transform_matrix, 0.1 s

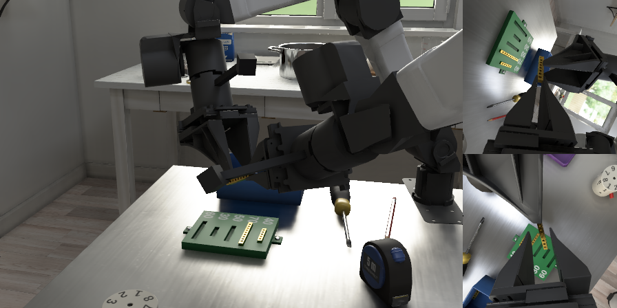R 380 -66 132, -21 45 -87, 81 58 10, 30. L 363 -39 136, 38 -78 -49, 19 -45 87, 8. Camera 320 600 375, 10 -94 -32, -99 -11 0
right matrix: -0.553 0.806 -0.212 0.380 0.679 0.583 0.447 -0.066 0.484 0.103 -0.869 0.132; gripper: 0.030
left matrix: 0.906 0.192 0.376 0.363 0.422 -0.454 -0.785 -0.039 0.020 0.870 -0.492 0.136; gripper: 0.008

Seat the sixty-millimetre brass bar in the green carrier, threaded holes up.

right matrix: -0.553 0.807 -0.208 0.380 0.679 0.581 0.448 -0.066 0.482 0.107 -0.869 0.133; gripper: 0.008
left matrix: 0.906 0.193 0.376 0.363 0.422 -0.453 -0.785 -0.039 0.019 0.870 -0.492 0.136; gripper: 0.000
